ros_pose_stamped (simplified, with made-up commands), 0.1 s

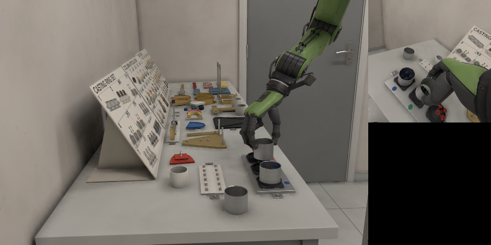R 287 -283 91, 5 12 -99, 92 -39 0, 46, tips 15 14 124, 24 76 125, 6 76 125, -10 42 56. Base. Camera 985 229 406, -61 -74 -28, -76 65 -4
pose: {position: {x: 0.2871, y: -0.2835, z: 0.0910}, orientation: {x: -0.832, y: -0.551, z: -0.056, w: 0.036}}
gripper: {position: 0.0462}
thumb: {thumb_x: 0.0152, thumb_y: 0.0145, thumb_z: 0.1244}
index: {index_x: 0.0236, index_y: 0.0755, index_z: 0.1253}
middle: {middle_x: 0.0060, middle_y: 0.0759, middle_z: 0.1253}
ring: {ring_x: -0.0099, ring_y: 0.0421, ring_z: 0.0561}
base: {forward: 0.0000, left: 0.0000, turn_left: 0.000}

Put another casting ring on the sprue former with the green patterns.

pose: {position: {x: 0.2886, y: -0.2834, z: 0.0808}, orientation: {x: -0.818, y: -0.574, z: -0.032, w: 0.024}}
gripper: {position: 0.0318}
thumb: {thumb_x: 0.0160, thumb_y: 0.0237, thumb_z: 0.1234}
index: {index_x: 0.0233, index_y: 0.0710, index_z: 0.1248}
middle: {middle_x: 0.0060, middle_y: 0.0721, middle_z: 0.1245}
ring: {ring_x: -0.0099, ring_y: 0.0417, ring_z: 0.0568}
